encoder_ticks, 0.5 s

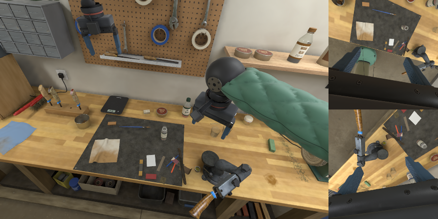R joints 142 79 -127 132 96 -93 79, 553 -428 474, 15 -8 -99, 49 87 0, 95. L joints 120 28 -101 96 116 -84 72, 762 -9 605, 7 -11 -99, 10 -99 12, 97. Torso joints 915. Camera 181 -298 850, 75 5 -66, 12 -99 7
3665,2948,603,3553,3140,990,2948,95,3417,2362,904,3137,3363,1094,2864,97,915

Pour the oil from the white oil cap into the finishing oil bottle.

3552,2903,527,3551,2956,1093,3185,86,3382,2377,894,3185,3315,1176,2928,91,913
